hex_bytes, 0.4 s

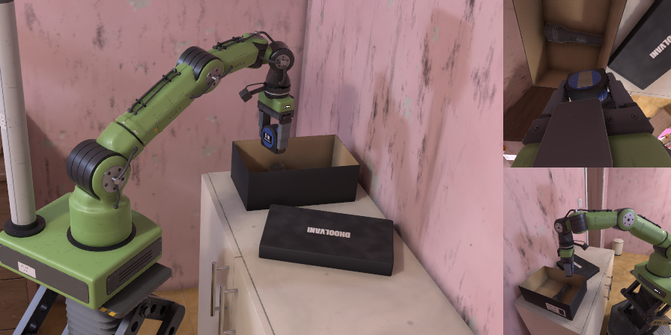R 102 829 1702, 0 100 0, 56 0 -83, 72. Camera 1799, 3 48 88, 100 -5 0

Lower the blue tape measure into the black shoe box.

80C65EAC77F57F98D65AA
